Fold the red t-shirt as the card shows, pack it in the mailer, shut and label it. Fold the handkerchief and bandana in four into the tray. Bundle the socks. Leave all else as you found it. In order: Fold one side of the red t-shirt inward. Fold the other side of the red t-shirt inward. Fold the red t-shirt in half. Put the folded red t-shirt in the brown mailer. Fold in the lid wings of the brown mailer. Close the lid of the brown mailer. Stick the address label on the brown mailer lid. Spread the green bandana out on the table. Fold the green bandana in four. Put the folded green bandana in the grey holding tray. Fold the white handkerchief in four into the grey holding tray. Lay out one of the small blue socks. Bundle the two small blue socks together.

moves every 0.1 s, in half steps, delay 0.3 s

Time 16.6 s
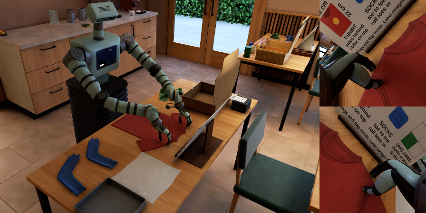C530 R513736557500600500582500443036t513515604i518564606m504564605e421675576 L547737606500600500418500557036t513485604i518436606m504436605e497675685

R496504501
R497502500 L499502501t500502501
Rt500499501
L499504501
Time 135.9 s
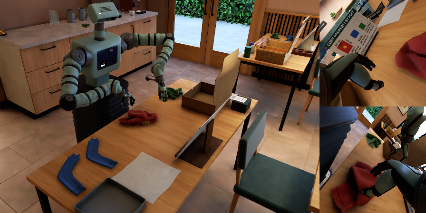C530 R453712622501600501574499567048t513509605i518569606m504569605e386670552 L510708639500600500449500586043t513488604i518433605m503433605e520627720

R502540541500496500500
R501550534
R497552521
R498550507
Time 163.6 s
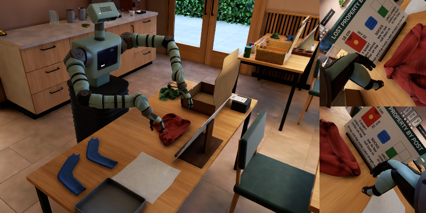C530 R496710551501600499595499469040t513513605i517566605m504566605e401662551 L548705619500600499438501578042t513488604i518434606m503433605e518624698

R431490500500484503500 L495484561500514500500
R445494501500488500500 L497490551501512501500
R460498501500492500500 L496492538501510501500
R477498499501494501500 L497496521
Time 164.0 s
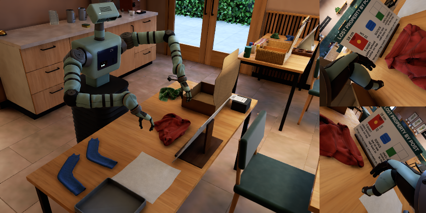C530 R482708551500600499598500479040t513513605i517566605m504566605e386658546 L547701631501600499445501584042t513488604i518434606m503433605e519618712

L498498507
hold
R499498501
hold
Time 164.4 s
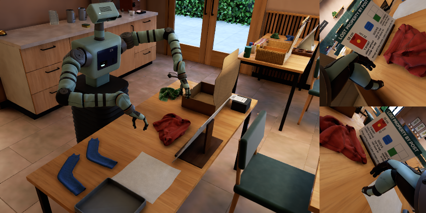C530 R476708551500600499599500484040t513513605i517566605m504566605e380657545 L547700636500600500449500586042t513488604i518434606m503433605e519616716

hold
hold
R497496503 L496496501
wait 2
R504496510500502500500 L497498503500502500500t500497500i500503500m500502500
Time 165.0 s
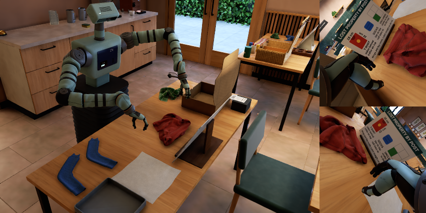C530 R476708551500600499599500484040t513513605i517566605m504566605e380657545 L547700636500600500449500586042t513488604i518434606m503433605e519616716

R510496520500504500500 L496500501500506500500t500496500i500504500m500505500
R517498531500506500500 L494500502500510500500t500499500i500501500m500500501
R519498539500506500500 L494502502500514500500t500491499i500506499m500502500
R521498545500508500500 L493502501500516500500t500499500i500501500m500502500
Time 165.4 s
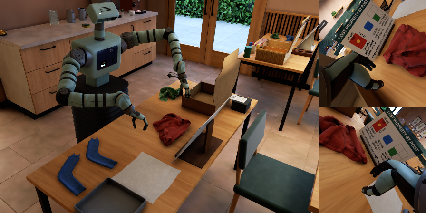C530 R477708553500600499598500482040t513513605i517566605m504566605e382657545 L546701636500600500451500587038t513486604i518436606m503435605e519616716

R527498548501510499500 L490504501500518500500t500495499i500505499m500503499
R528498550501510499500 L489506499500520500500t500502500i500499500m500501500
R527498551500512500500 L489508499499520499500
R525500550499512499500 L489508499500520500500
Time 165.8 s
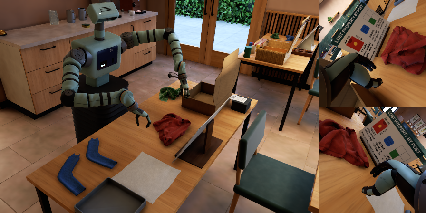C530 R482708561499600500597500477040t513513605i517566605m504566605e389661547 L546701636500600500460500592031t513482604i518439605m503437605e519617716

R527498548499512499500 L487510498500522500500
R528500547500512500500 L486510496500522500500
R527502545500512500500 L486510496500522500500
R527500545500514500500 L485512495500524500500
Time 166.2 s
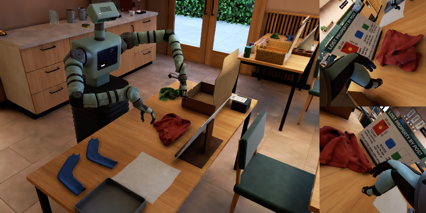C530 R488709572500600500595500468040t513513605i517566605m504566605e398665552 L544704636500600500475500597032t513483604i518439605m503437605e519622717

R527500545501514499500 L486514494499522499500
R526502544501514499500 L488514495499522499500
R526502544499514499500 L486514496500524500500
R527504545499516499500 L483514493500526500500
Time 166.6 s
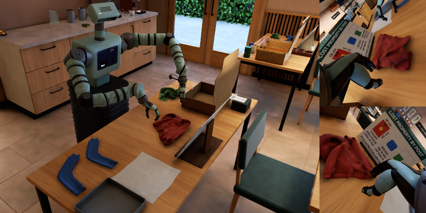C530 R495709582500600500591500459040t513513605i517566605m504566605e408669558 L541707634500600500493500600033t513483604i518439605m503437605e520629718

R528506547500518500500e550506544 L484514491500528500500
R533508549500520500500 L480516486500530500500
R534512550499522499500 L475518484500534500500
R533518549499524499500 L474522483500534500500
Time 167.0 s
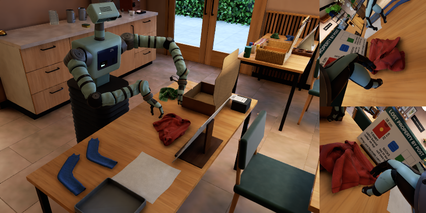C530 R503711593500600500584500446040t513513605i517566605m504566605e418671567 L538712633500600500515500599033t513483604i518439605m503437605e520637717

R531520547500522500500 L476524482500532500500
R525524540500518500500 L480526483500526500500e494528463
R518526529500514497500 L484528488500520500500
R510530518500508497500 L488530492500512500500
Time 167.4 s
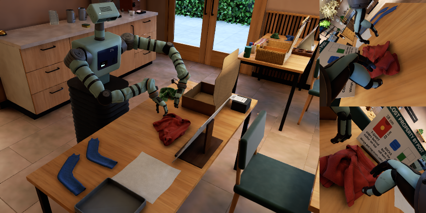C530 R510715603500600500575500434040t513513605i517566605m504566605e429674581 L534716629500600500537500593033t513483604i518439605m503437605e519645711

R504536507 L495534497500506497500
R500540503 L497538500
R497540503e502502511 L497540500
R499532501e504500510 L497530500500498500500
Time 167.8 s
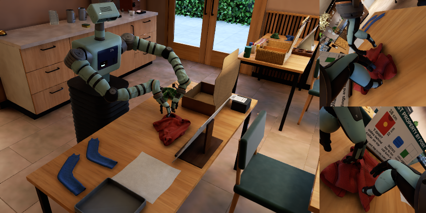C530 R514723609500600500569500427040t513513605i517566605m504566605e432675589 L531725627500600500550500587033t513483604i518439605m503437605e517651706

R497524500e502502509 L496522501
L497510500
R497500500
R497498500500502500500
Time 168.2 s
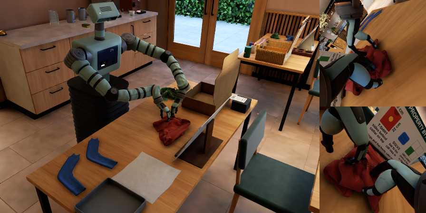C530 R514731609500600500569500427040t513513605i517566605m504566605e432676591 L531732627500600500549500587033t513483604i518439605m503437605e515656704

hold
hold
hold
hold
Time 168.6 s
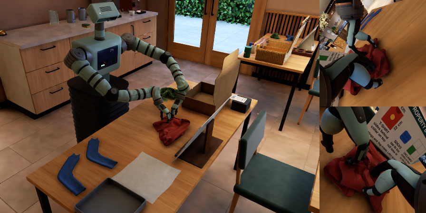C530 R514732609500600500568500427040t513513605i517566605m504566605e432676591 L531733627500600500549500587033t513483604i518438605m503437605e515657704

R496496498
R497496497 L497496497
hold
hold
hold
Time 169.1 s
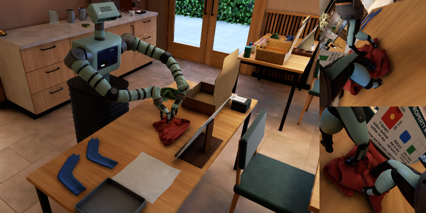C530 R514732609500600500568500427040t513513605i517566605m504566605e432676591 L531733627500600500549500587033t513483604i518438605m503437605e515657703

hold
Rt500506500i500496500m500495500 L497502500t500496500i500504500m500505500
L497506500
Ri500496500m500495500 Li500504500m500505500
Rt500505500i500496500m500495500 Lt500497500i500504500m500505500
Rt500504500m500495500 Li500504500m500505500
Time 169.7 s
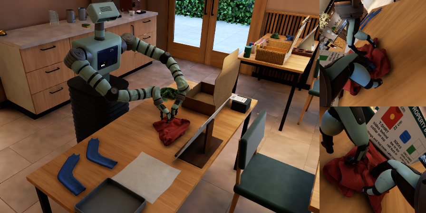C530 R514732609500600500568500427033t513517605i517563605m504562605e432676591 L531734626500600500549500587027t513481604i518441605m504441605e514657703

Rt500504500i500496500m500495500 Lt499497500i500504500m500505500
Rt500505500m500495500 Li500504500m500505500
Rt500505500i500497500m500495500 Lt500497500i500504500m500505500
Rt500505500i500497501m500495500 Lt500497500i500505500m500505500
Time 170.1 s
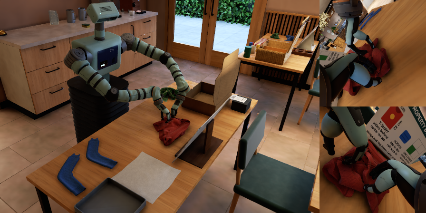C530 R514732609500600500568500427024t513521605i517559605m504556605e432676591 L531734626500600500549500587019t513478604i518446605m504447605e514657703

Rt500505500i500497501m500495500 Lt500497500i500505500m500505500
Rt500505500i500496500m500495500 Lt500496500i500505500m500505500
Rt500505500i500493500m500495500 Li500505500m500505500
Rt500505500i500494500m500495500 Lt500496501i500505500m500506500
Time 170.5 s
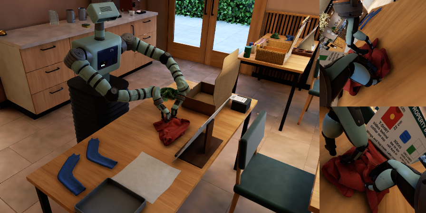C530 R514732609500600500568500427013t513527605i517556606m504550605e432676591 L531734626500600500549500587010t513475604i518451605m504453605e514657703

Rt499505500i500494500m500495500 Lt500496501i500506500m500506500
Rt499505500i500493500m500495500 Lt500495500i500506499m500505500
Rt500506500i500493500m500495500 Lt500494499i500506498
Rt500508499i500492498m500494499 Lt500494500
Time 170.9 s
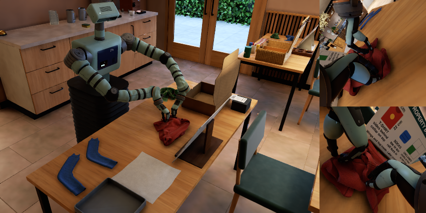C530 R514732609500600500568500427001t513533605i517548606m504544606e432676591 L531734626500600500549500587000t513470605i518457606m503460606e514657703

Ri500494498m500498498 Lt500494500m500501499
Rt502522492i499485494m500492496 Lt500493499
R497494500t504534484i497477489m501490494 Lt500492499i499500500
R494488500t506540477i496473485m501487493 L497488503t502482492i498509496m501506496
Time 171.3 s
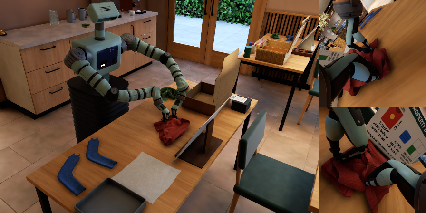C530 R514732609500600500568500427000t512533606i518545606m504540605e432676591 L531734626500600500549500587000t512467606i518460605m503461606e514657703

R493478498m502488493 L497478503t504470484i497518491m501511494
R493468495t506532480i496478487 L497470503t505462478i496525486m501513492
R492462494 L497464503t505465479
R491460490 L499458501
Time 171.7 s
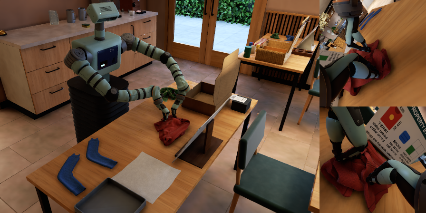C530 R514730609500600500568500427000t512544603i518538604m503539605e432676590 L531732627500600500549500587000t512462604i518458605m504462605e515656704

R489458488t501493502i500503501m500503501 L499456501
R487462485 L499460501
R487466482500498500500t501494501e494490476 L499464501500498500500t501503501i500497501m500496500e507474502
R487466479500496500500t501495501i499500500e495488473 L499464501500494500500
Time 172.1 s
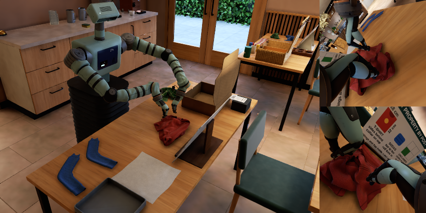C530 R512722607500600500568500427000t512543603i518540605m503539605e430675587 L531724627500600500549500587000t511460604i518462604m504462605e517651707

R487468477500496500500t500496500i500499500e492490473 L499464499500490500500
R485470474500494500500t500497500 L499466501500484500500t501499499i499502499
R483470469500492500500t500495500i501501500 L497468500500480500500t501497498i499503499m500501500
R482472465500492500500i501502501m500502501 L499470499500478500500t500500499i500502499m499500500
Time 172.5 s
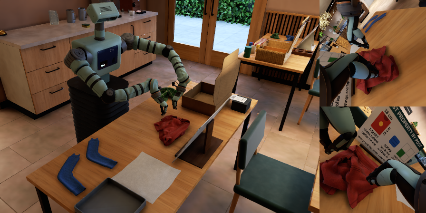C530 R510715602500600500570500429000t512541603i518541605m503540605e428674581 L532717627501600500545500589000t512462605i519457606m503459605e519645709

R482474462500490500500t499498499i501501500m499501500 L500470500500476500500t500499499
R483478459500488500500 L500472500501472501500
R483480456500488500500 L501474499499470501500t501498499i500502499
R483482456500488500500m500502501 L500476497500470500500
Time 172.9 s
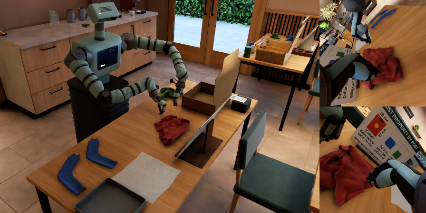C530 R507709595501600500575500434000t512541602i520541605m503539604e424672573 L532711627501600500529500596000t511462604i519457605m503459605e520638712

R484486461500488500500t498498500i501501501 L499480499500472500500
R486490469501490501500 L499486499500478500500t500498499
R489492478500494500500 L499490499500486500500
Rt498498500i500501500 L499492501500494500500
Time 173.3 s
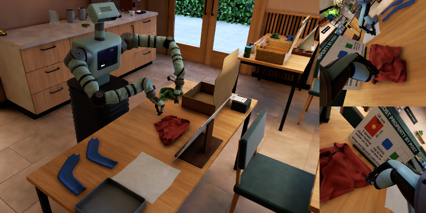C530 R504706585501600500581499441000t512541601i520541605m503539604e417670565 L533706627500600500506500600000t512462603i519457605m502459605e520630713

L499494501500498500500e499492493
R499496501t498498500 Lt500499499i500502500e499494493
L496498501
Rt497497500
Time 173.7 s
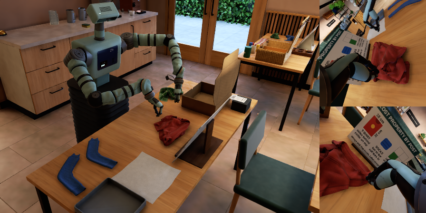C530 R502705582501600500582499443000t512540601i520541605m503539604e415669563 L533705627500600500500500600000t511462603i519457605m502459605e520626713

R499498501i501501501m499503502 Lt500499500
R497500508t497491502i501506502m499508502 L499496501500498500500t500506501i500495501m500494501
R493502519t497480503i501516504m499517503 L497496503t500517502i500484502m499486502
R493506528t497476502i501519502m499520502 L496496504501496499500t500523501i500479501m499479502
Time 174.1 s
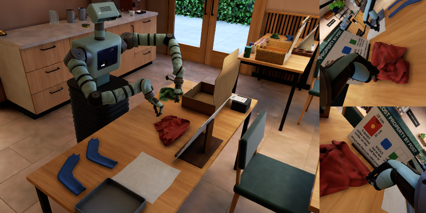C530 R502705582501600500582499443000t512540600i521542605m503539604e415669563 L533705627500600500500500600000t511462603i520458606m502459605e520626712

R490510533t500482501i498512500m500513500 L495496507501494499500i500481500m501486499
R489514539500500503500i499511499m501509499e511508512 L495496507500494500500i499487499m501490499
R489516539t502497501i499509499m501504499 L495496510500492500500t501504500i499494498m501495499
R492518536i499506498 L495496510500490500500t501501500
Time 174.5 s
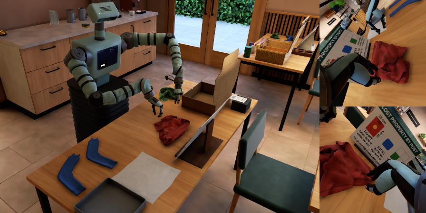C530 R501707588501600500582499443027t509518603i521557609m502559607e416671565 L533705628500600500496500600029t511482605i519441607m502441607e520624712

R492520534t501501501i498500498 L495496510500490500500i500500499
R493522531t501501500 L494496511500490500500t501499500i499501499
R494524529t501501500 L494496511501490499500i499501500m501500500
R494526524m501500499 L494496511501488499500
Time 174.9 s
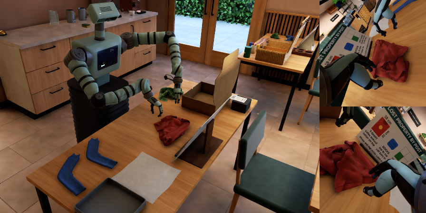C530 R500712596499600500582500443036t511515604i519564607m503563606e418674569 L533705630500600500489500599038t512486604i518435606m503436606e519620713

R495528521 L495496512500488500500
R498530518t501501501 L494496514500488500500e498492504
R498532518i499500499 L492494515500486500500e498492507
R498536515 L492494515500486500500
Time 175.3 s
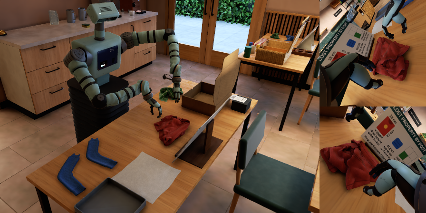C530 R499719602499600500582500443034t511516604i518562606m503562605e418678572 L532705632500600500481500598037t513485604i517436606m504436606e519617713

R498538513 L493496517500486500500
R498540510 L495496515500484500500
R498538504 L494496514500484500500
R499534501 L494496511500486500500
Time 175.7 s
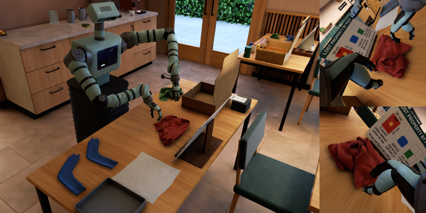C530 R499727605499600500582501443033t512516605i517562605m504563605e418680576 L531704636500600500470500595037t513485604i517436606m504436606e519617717

R497530500 L495496507500488500500
R497522500 L495498507500490500500
R497514500 L496496504501494499500
R497506500
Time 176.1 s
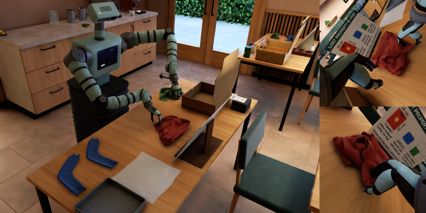C530 R499736606499600500582501443033t512517605i517562605m504563605e417683579 L531704638500600500460500592037t513485604i517436606m504436606e519619721

Rm500500501 L497498500
L499498499500500500500
Ri501499501
hold
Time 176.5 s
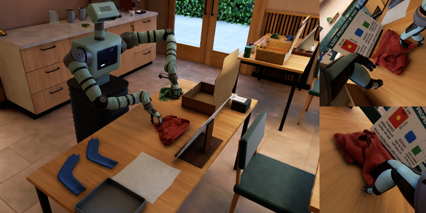C530 R499738606500600500582500443033t512517605i517562605m504562605e417683579 L531704639500600501457500590037t513485604i517436606m504436606e519620722

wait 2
Rt500504500i500495500m500497500
R497502500t500506500i500494500m500495500
R499502499i500493500m500495500
R499502499t500505500i500493500m500495500
R499500499t500505500i500493500m500495500
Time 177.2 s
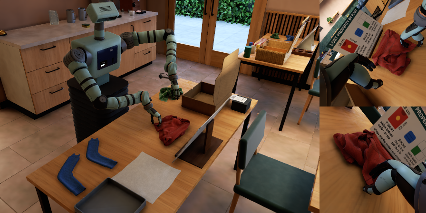C530 R500737606500600499582500443025t512520605i518559606m504559605e417683579 L531704639500600501457500590037t513485604i517436606m504436606e519620722

R499502499t500505500i500492499m500495500
R500502497t500505500i500492499m500495500
Rt500505500i500493500m500495500
R499502499t500506500i500494500m500495500
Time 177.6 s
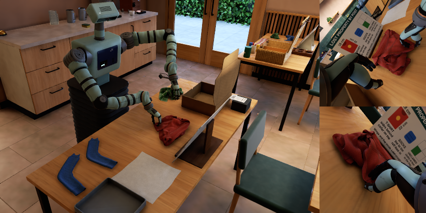C530 R500737605500600500582500443015t512525605i518552606m504553605e418683579 L531704639500600501457500590037t513485604i517436606m504436606e519620722

R499502499t500506500i500494500m500495500
R499502499t500506500i500493499m500495500
Rt500506500i500493498m500495500
Rt500508499m500494500
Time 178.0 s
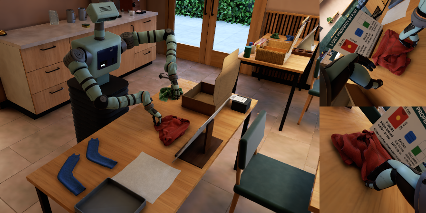C530 R501737605500600500582500443002t513531605i518545606m504548605e418683579 L531704639500600501457500590037t513485604i517436606m504436606e519620722

Rt500504498i499498499m500494499
R497504500t501515495i499492497m500496498
Rt503528488i498484492m501493495
Rt505540479i497476487m501489493
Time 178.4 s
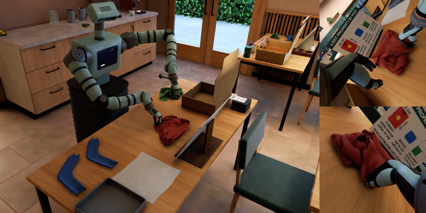C530 R501737605500600500582500443000t512531606i518543606m503544606e418682579 L531704639500600501457500590037t513485604i517436606m504436606e519620722

Rt506541477i497475486m501488493
hold
R496502498
Rt507533480i498484490
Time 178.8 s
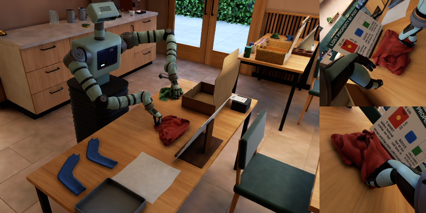C530 R501738605500600500582500443000t511536605i517539605m502543605e418683579 L531704639500600501457500590037t513485604i517436606m504436606e519620722

hold
R493492498
R490482498t507533480i498483489
R487466498
R483454496m504486493
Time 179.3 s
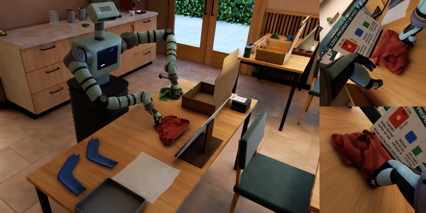C530 R500737605499600500582500443000t510540604i517535603m501545605e418683579 L531704639500600501457500590037t513485604i517436606m504436606e519620722

R478452493
R475454490
R471458488500498500500e483490472
R467462481500496500500
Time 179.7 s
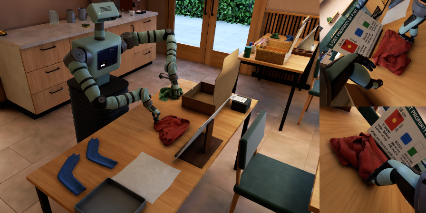C530 R497729604500600500582500443000t510541603i517536603m501545606e415682576 L531704639500600501457500590037t513485604i517436606m504436606e519620722

R463464477500494500500
R459466472500492500500
R455468468500488500500
R454470466501486501500
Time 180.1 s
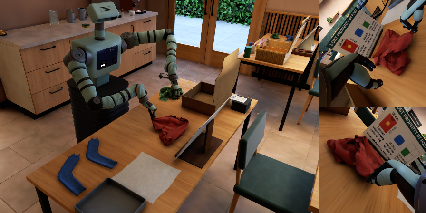C530 R490721600500600500584500446000t510542603i517536603m501545606e410680569 L531704639500600501457500590037t513485604i517436606m504436606e519620722

R453474462501486501500
R451478460500486500500
R450480462500486500500e446466457
R450482462500486503500
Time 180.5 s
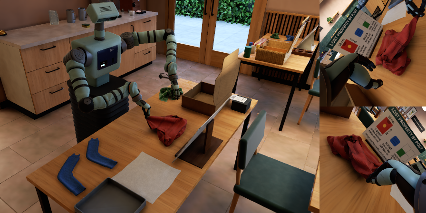C530 R481714592500600500589500454000t510543603i517535603m501545606e399676559 L531704639500600501457500590037t513485604i517436606m504436606e519620722

R451488463500486503500
R454494466500488500500
R454496466500488500500
R452498467500488500500
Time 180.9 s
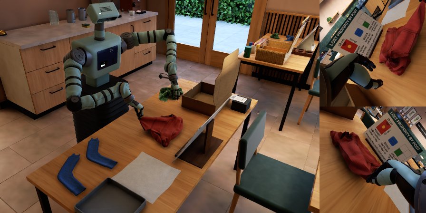C530 R470711584500600500594500465000t510543603i517535603m501545606e385669551 L531704639500600501457500590037t513485604i517436606m504436606e519620722

R454500469500490500500
R454500469501490501500
R451502469501490501500
R452504467500490500500
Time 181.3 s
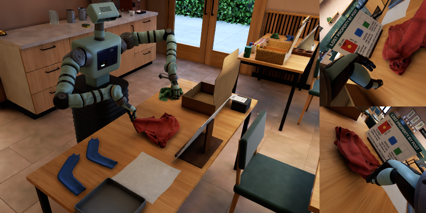C530 R460711576500600500596500473000t510543603i517535603m501545606e371662547 L531704639500600501457500590037t513485604i517436606m504436606e519620722

R452506467500490500500
R451508469500490500500
R451510469500490500500
R451512469500490500500
